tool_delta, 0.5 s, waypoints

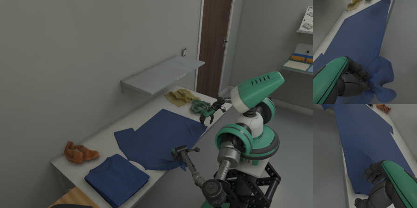R 401 1121 1484, 1 100 1, -98 1 -21, 48, tips 15 15 124, 21 78 125, 4 78 125, -12 79 122, -29 79 109. L 138 1118 1069, 1 100 0, 9 0 -100, 0, tips 16 -43 125, 22 -58 126, 5 -56 126, -12 -49 122, -27 -83 110. Base. Camera 1170, -1 53 85, 100 2 0

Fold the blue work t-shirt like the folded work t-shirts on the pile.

R505516495500500475503t500499500i500501500m500502500r500501500l500502500 L500500500t506455471i498525488m501515492r500499500l500500500 B501500500
